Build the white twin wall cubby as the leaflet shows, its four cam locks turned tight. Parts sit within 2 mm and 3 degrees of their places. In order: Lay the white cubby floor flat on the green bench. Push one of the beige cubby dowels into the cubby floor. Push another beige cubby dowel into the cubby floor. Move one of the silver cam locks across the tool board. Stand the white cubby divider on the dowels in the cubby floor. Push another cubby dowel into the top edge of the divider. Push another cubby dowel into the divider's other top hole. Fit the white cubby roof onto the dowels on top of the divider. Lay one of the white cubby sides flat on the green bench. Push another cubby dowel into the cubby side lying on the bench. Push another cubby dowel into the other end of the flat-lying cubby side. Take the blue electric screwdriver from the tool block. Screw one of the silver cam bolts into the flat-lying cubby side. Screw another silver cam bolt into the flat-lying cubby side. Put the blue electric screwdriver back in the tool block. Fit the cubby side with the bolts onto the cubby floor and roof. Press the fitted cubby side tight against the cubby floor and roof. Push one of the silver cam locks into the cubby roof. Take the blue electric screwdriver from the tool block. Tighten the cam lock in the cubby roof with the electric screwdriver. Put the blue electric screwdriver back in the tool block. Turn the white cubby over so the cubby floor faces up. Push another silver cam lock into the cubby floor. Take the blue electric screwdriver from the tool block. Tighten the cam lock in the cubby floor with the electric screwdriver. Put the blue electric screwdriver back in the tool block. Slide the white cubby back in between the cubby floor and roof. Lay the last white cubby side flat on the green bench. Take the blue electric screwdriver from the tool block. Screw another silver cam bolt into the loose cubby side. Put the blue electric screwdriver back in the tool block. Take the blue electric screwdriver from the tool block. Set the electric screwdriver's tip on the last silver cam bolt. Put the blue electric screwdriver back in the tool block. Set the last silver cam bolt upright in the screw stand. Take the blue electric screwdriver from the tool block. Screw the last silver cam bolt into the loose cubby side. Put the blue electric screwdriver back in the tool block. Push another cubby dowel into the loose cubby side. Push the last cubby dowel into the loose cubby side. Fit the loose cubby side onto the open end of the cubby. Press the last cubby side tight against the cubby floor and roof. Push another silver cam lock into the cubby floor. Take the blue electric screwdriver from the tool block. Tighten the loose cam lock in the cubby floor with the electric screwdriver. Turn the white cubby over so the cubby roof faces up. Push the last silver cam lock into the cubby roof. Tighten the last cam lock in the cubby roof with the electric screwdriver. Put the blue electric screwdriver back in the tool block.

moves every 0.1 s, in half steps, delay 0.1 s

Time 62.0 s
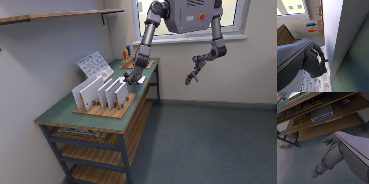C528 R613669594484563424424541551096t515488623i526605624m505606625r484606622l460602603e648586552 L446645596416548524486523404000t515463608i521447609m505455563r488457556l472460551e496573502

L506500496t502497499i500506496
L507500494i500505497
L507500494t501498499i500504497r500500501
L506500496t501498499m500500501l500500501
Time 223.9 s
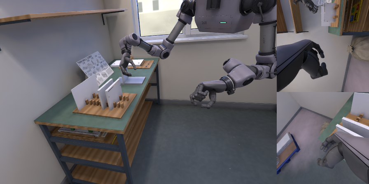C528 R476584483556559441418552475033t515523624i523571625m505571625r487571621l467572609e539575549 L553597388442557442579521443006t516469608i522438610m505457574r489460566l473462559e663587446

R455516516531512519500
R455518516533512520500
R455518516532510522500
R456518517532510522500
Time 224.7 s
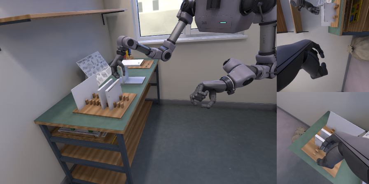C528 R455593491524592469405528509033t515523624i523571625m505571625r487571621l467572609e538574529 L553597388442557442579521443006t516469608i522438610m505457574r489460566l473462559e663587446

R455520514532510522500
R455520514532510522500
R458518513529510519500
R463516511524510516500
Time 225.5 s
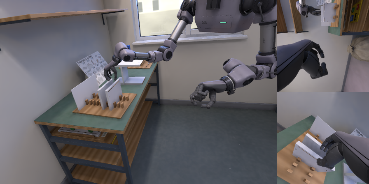C528 R440599497500600500403500526033t515523624i523571625m505571625r487571621l467572609e538571520 L553597388442557442579521443006t516469608i522438610m505457574r489460566l473462559e663587446

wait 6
R499500502
hold
hold
hold
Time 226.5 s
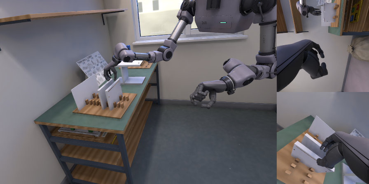C528 R440599498500600500403500526033t515523624i523571625m505571625r487571621l467572609e538571520 L553597388442557442579521443006t516469608i522438610m505457574r489460566l473462559e663587446

R502530501
R502558501
R502564501
R500554500
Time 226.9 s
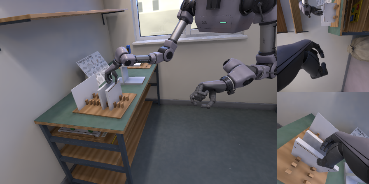C528 R440609498500600500403500526033t515523624i523571625m505571625r487571621l467572609e539572521 L553597388442557442579521443006t516469608i522438610m505457574r489460566l473462559e663587446

R500552500
R500548500
R500530500
hold
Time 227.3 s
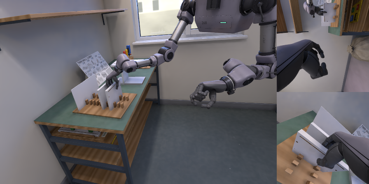C528 R440618498500600500403500526033t515523624i523571625m505570625r487571621l467572609e540573521 L553597388442557442579521443006t516469608i522438610m505457574r489460566l473462559e663587446

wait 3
Rt500501500i500499500m500499500r500499500l500498500
Rt500504500i500496500m500496500r500496500l501495500
Rr500496500
Ri500496500m500496500r500496500l501495500
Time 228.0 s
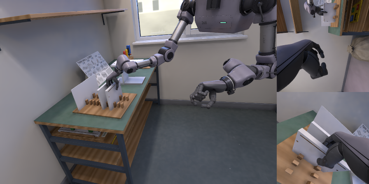C528 R440618498500600500403500526027t515525624i522568625m505567625r487568621l467568609e540573521 L553597388442557442579521443006t516469608i522438610m505457574r489460566l473462559e663587446

Rt500503500i500495500m500496500r500496500l501496500
Rt500503500m500496500r500496500l501496500
Rt500503500i500495500m500496500r500496500l501496500
Rt500503500i500495500m500496500r500496500l501496500
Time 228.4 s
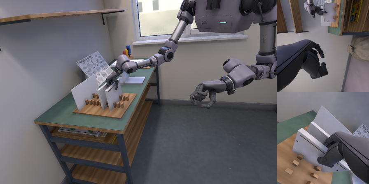C528 R440618498500600500403500526019t515529624i522563625m505563625r488563621l469563609e540573521 L553597388442557442579521443006t516469608i522438610m505457574r489460566l473462559e663587446

Rt500503500i500495500m500496500r500496500l501496500
Rt500504500i500499500m500496500r500496500l501496500
Rt500504500i500501500m500495500r500495500l501496500
Rt499500500i500499500m500501500r500495500l501495500
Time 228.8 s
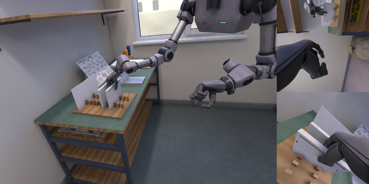C528 R440618498500600500403500526014t515531624i522561626m505559626r488558622l470558609e540573521 L553597388442557442579521443006t516469608i522438610m505457574r489460566l473462559e663587446

Rt501514496i499490497m500497498r500495500
Rt503528489i499483494m500493496r500496498
Rt505538481i498479491m500489495r500494498
Rl500497499
Rt505537481i498478490m500489495r500494498l500497499
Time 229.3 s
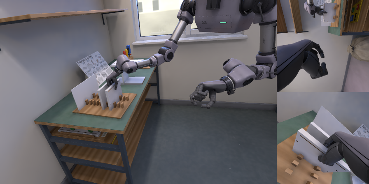C528 R440618498500600500403500526010t515534624i521559625m505558625r488557622l470555609e540573521 L553597388442557442579521443006t516469608i522438610m505457574r489460566l473462559e663587446

Rr501493497l500497499
Rl500498499
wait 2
R500490500l500499500
R500476500
R498460499
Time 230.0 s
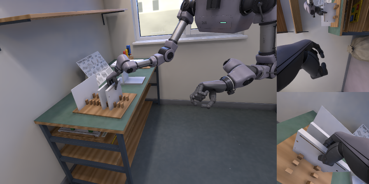C528 R440616498500600500403500526010t515533624i521559625m505558625r488557622l470555609e540573521 L553597388442557442579521443006t516469608i522438610m505457574r489460566l473462559e663588446

R498450499
R498444499
R500446500
R500460500
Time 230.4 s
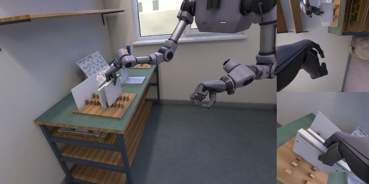C528 R440606498500600500403500526010t515534624i521559625m505558625r488556622l470555609e539572521 L553597388442557442579521443006t516469608i522438610m505457574r489460566l473462559e663587446

R500478500
R498490499
hold
hold
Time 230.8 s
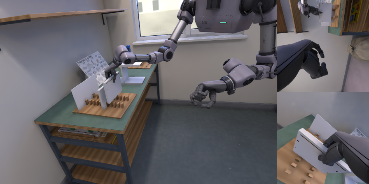C528 R440603498500600500403500526010t515534624i521559625m505558625r488556622l470555609e538571520 L553597388442557442579521443006t516469608i522438610m505457574r489460566l473462559e663587446

hold
hold
R499456502
R498414504500498500500
R494396508502492505500
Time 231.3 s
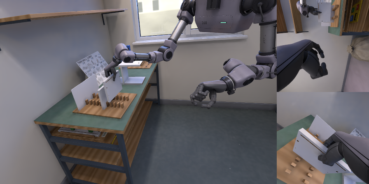C528 R440595498500600500403500525010t515534624i521559625m505558625r488556622l470555609e537570520 L553597388442557442579521443006t516469608i522438610m505457574r489460566l473462559e663587446

R493406517505486509500
R491414527508482512500
R489418532511478515500
R487422538513474516500
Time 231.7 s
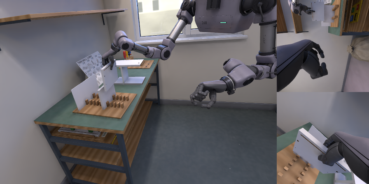C528 R438576503491599505401490513010t515534624i521559625m505558625r488556622l470555609e534569523 L553597388442557442579521443006t516469608i522438610m505457574r489460566l473462559e663587446

R486426540513472516500
R486428540512472518500
R486428540512472518500
R488428540512472518500
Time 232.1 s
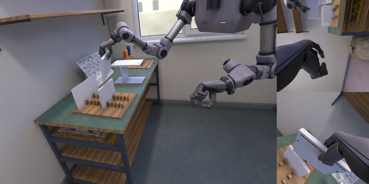C528 R434561512477597511403478490010t516534624i521559625m505558625r488556622l470555609e530568532 L553597388442557442579521443006t516469608i522438610m505457574r489460566l473462559e664587446

R485426541511472520500
R485426541511470520500
R488428540512472518500
R488428540512472518500
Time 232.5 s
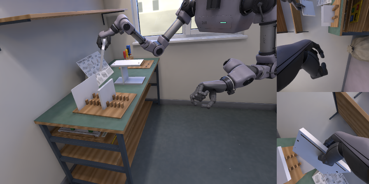C528 R431545521461591512412466468010t516534624i521559625m505558625r488556622l470555609e525564546 L553597388442557442579521443006t516469608i522438610m505457574r489460566l473462559e664587446

R487432538512474518500
R492456525506484511500
hold
R500500500500500500500
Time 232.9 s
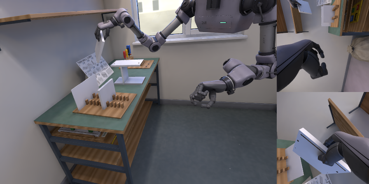C528 R429536526452587511419461455010t516534624i521559625m505558625r488556622l470555609e522560556 L553597388442557442579521443006t516469608i522438610m505457574r489460566l473462559e663587446

R500500500
B500499499
B498491491
B495478477
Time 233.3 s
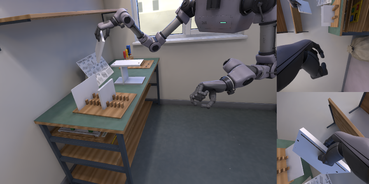C528 R429536528452587512419462456010t516534624i521559625m505558625r488556622l470555609e522560558 L552597389442557442579521442006t516469608i522438610m505457574r489460566l473462559e663587447

B491463462
B487452452
B485446445
B485445443
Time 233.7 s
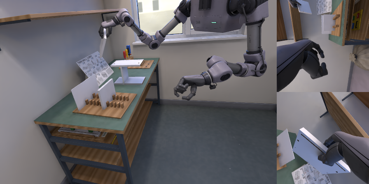C528 R429536573454587518414462467010t516534624i521559625m505558625r488556622l470555609e525560590 L532597418435557450570521432006t516469608i522438610m505457574r489460566l473462559e650588460

B487450448
B490460458
B493475474
B497490489
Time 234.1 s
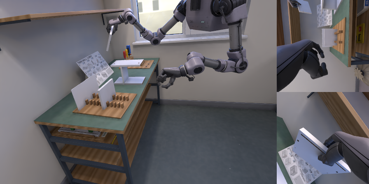C528 R435536616457587524410462478010t516534624i521559626m505558625r488556622l470555609e533560620 L517597450429557459561521424006t516469608i522438610m505457574r489460566l473462559e639588476

hold
hold
hold
hold
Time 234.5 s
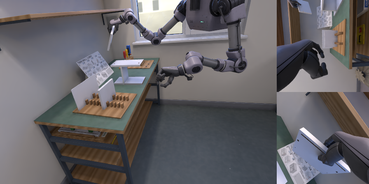C528 R435536615457587524410462479010t516534624i521559626m505558625r488556622l470555609e533560620 L517597449429557459561521424006t516469608i522438610m505457574r489460566l473462559e639587475

hold
hold
R517516518496504488500
R533534535492508473500
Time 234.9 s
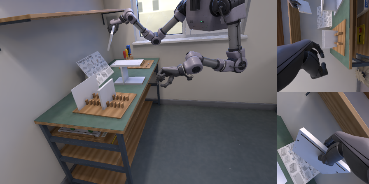C528 R436537617460589524409464480010t516534624i521559626m505558625r488556622l470555609e533560621 L517597449429557459561521423006t516469608i522438610m505457574r489460566l473462559e639587475

R540542545490510468500
R538540544490510468500
R536540543490510468500t504536482m500490496r500493497l500499500
R538544544488510467500
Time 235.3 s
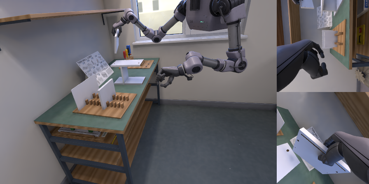C528 R445547626485597519402487489010t516534624i521559626m505558625r488556622l470555609e537556633 L517597449429557459561521423006t516469608i522438610m505457574r489460566l473462559e639587475

R538542544488510467500
R538542544490510468500
R536542543489510469500
R538542544490510468500
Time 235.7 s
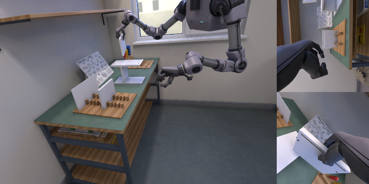C528 R455557635510599510401510497010t516534624i521559626m505558625r488556622l470554609e541551643 L517597449429557459561521423006t516469608i522438610m505457574r489460566l473462559e639587475

R538542544490508468500
R536544543490508468500
R538544544490510468500
R538544544490510468500
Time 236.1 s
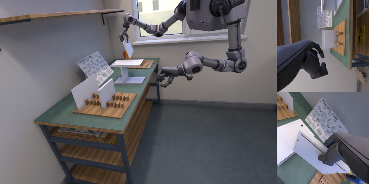C528 R464567644534594501406534501010t516534624i521559626m505558625r488556622l470554609e544547649 L517597449429557459561521423006t516469608i522438610m505457574r489460566l473462559e639587475

R538544544490510468500
R538546544490510468500
R537548541491508470500
R538552539490508472500
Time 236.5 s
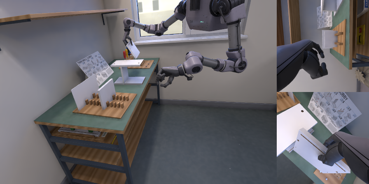C528 R473577653554583491416555504010t516534624i521559626m505558625r488556622l470554609e545546651 L517597449429557459561521423006t516469608i522438610m505457574r489460566l473462559e639587475

R538556533491508475500
R537562526494506478500
R536570517496504483500
R537578511496504488500
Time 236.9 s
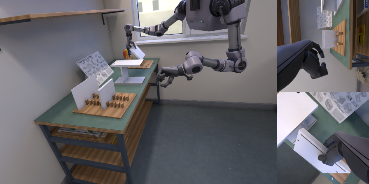C528 R481590659567573484427568505010t516534624i522559626m505558625r488556621l470554609e546548650 L517597449429557459561521423006t516469608i522438610m505457574r489460566l473462559e639587475

R536584502499502493500
R535590495
R532586491
R526572494
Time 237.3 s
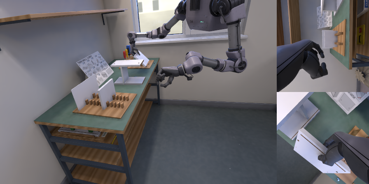C528 R489609658569570483429570505010t516534624i521559626m505558625r488556621l470554609e553554650 L517597449429557459561521423006t516469608i522438610m505457574r489460566l473462559e639587475

R519548497
R512528498
R504512500
hold
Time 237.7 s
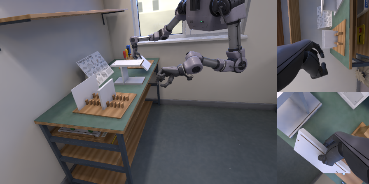C528 R492617658569571483429570505010t516534624i521559626m505558625r488556621l470554609e556557649 L517597449429557459561521423006t516469608i522438610m505457574r489460566l473462559e639587475

hold
Rt503536482l500499500
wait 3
Rl500498499
R498496499
hold
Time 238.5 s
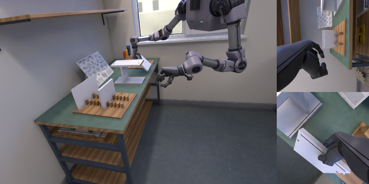C528 R492617658568571483429570505010t516534624i521559626m505558625r488555621l471553609e556557649 L517597449429557459561521423006t516469608i522438610m505457574r489460566l473462559e639587475

Rl499500500
R498498499
hold
R500502500
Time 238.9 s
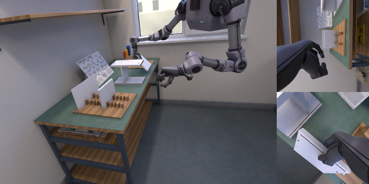C528 R492617657568571483429570505010t515534624i521559626m505558625r488555621l471553609e555557649 L517597449429557459561521423006t516469608i522438610m505457574r489460566l473462559e639587475

R500514500499500497500
R500528500497498497500
R498536499497498497500
R498538499
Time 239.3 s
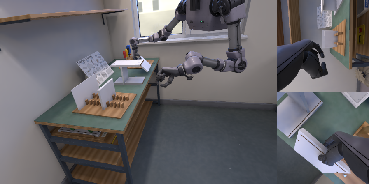C528 R492622657570569482430571503010t515534624i521559626m505558625r488555621l471553609e553559645 L517597449429557459561521424006t516469608i522438610m505457574r489460566l473462559e639587475

R498536499499498497500
R500536500t502527489i499483494m500492497r500495498
R495528502500500500500t500510497i500494498m500497499r500498499
R492516503503502503500t500499500i500501500m500501500r500501500
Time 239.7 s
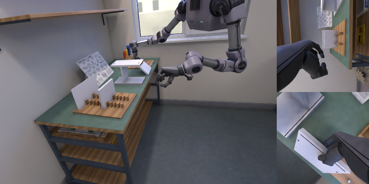C528 R492630657571569482431572502011t515533624i522559626m505558625r488556621l471553609e549561640 L517597449429557459561521424006t516469608i522438610m505457574r489460566l473462559e639587475

R490508504504502506500l500501500
R490510504504502506500i500501500m500501500r500501500l500501500
R490512502504502506500t500500499m500501500r500501500l500501500
R490512502504502506500t500498500i500503500m500503500r500503500l499502500
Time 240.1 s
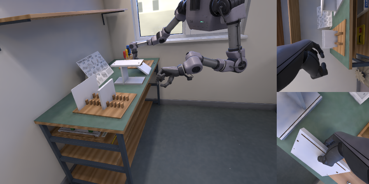C528 R489632658567572483428569505014t516531624i522561626m505560626r488558622l470556609e548561639 L517597449429557459561521424006t516469608i522438610m505457574r489460566l473462559e639587475

R492512503504502506500t500494500i501506499m500507499r499506499l498508500
R493510501506502507500t499490500i501509499m500509499r499512500l497513500
R493510501506502507500t499490500i501510500m500511500r499513500l496518499
R493512501504502506500t500490500i501510500m500511500r499512500l497516499
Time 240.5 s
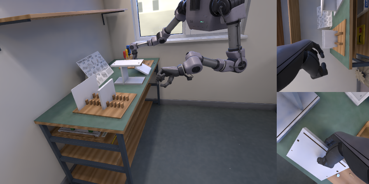C528 R488635658564576484425565509032t515522624i523570625m505569625r487569622l467570609e549563638 L517597449429557459561521423006t516469608i522438610m505457574r489460566l473462559e639587475

R493512501503502508500t500491500i501512500m500511500r499512500l497516498
R496512500505502509500t500490500i501514499m500511500r499511500l498509500
R497512501505502509500t500489500i501515499m500511500r499511500l499505501
R497512501505504509500i501511499
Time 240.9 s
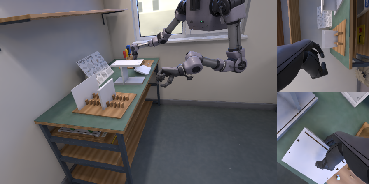C528 R487638659559579486421561512059t515511624i524587625m505583625r486583622l464586609e551564638 L517597449429557459561521423006t516469608i522438610m505457574r489460566l473462559e639587475

R497512501505504509500t500496500i500505500
R500514500505502509500i500497500r500501500l500501500
R500512500505502509500i499495501l500501500
R500512500502502510500i499495501
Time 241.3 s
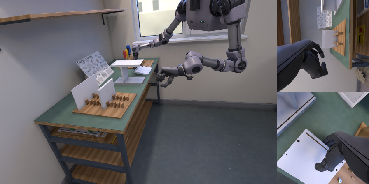C528 R486641659554583487418555516066t515507624i524590625m505587625r486587622l464587609e555566639 L517597449429557459561521423006t516469608i522438610m505457574r489460566l473462559e639587475

R500512500504502510500i500496501
R503514499505502509500i500496500
R503514497505502509500
R501512498502504510500i500497500
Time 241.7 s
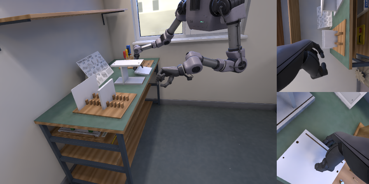C528 R486644658548587489415549518065t515507624i524587625m505587625r486587622l464587609e560567640 L517597449429557459561521423006t516469608i522438610m505457574r489460566l473462559e639587475

R495508502
R485502505501500503500
R479498504
R481498505
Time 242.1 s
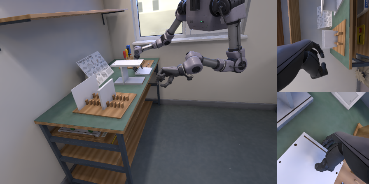C528 R484645659545588490414547519064t515507624i524585625m505587625r486587622l464587609e558568638 L517597449429557459561521423006t516469608i522438610m505457574r489460566l473462559e639587475

R482500506i500501500
R483500504
R481500503
R485500505i500501500
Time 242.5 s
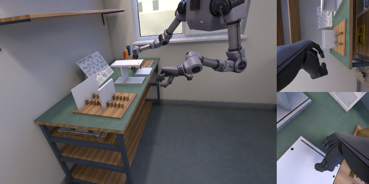C528 R480645660545588489414547519064t515507624i524586625m505587625r486587622l464587609e552567636 L517597449429557459561521424006t516469608i522438610m505457574r489460566l473462559e639587475

R503500499
R522500494
R534502492
R531500493
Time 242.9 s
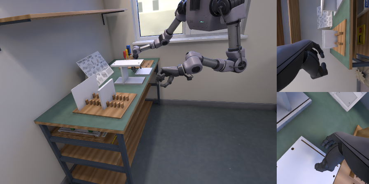C528 R483645659545588490414547519065t515507624i524587625m505587625r486587622l464587609e557568638 L517597449429557459561521423006t516469608i522438610m505457574r489460566l473462559e639587475

R529498493
R531498493
R534500492
R531500493
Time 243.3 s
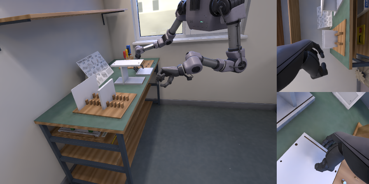C528 R489644658545589490414546519065t515507624i524588625m505587625r486587622l464587609e566568643 L517597449429557459561521423006t516469608i522438610m505457574r489460566l473462559e639587475

R529500493i500498500
R531500493
R534500492
R531500493
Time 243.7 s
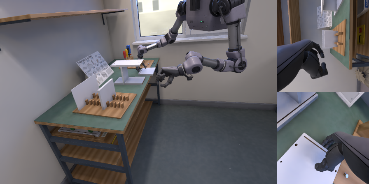C528 R496644656545589490414546520065t515507624i524587625m505587625r486587622l464587609e573566647 L517597449429557459561521423006t516469608i522438610m505457574r489460566l473462559e639587475

R519500495
Ri500498500
hold
hold
R492490503
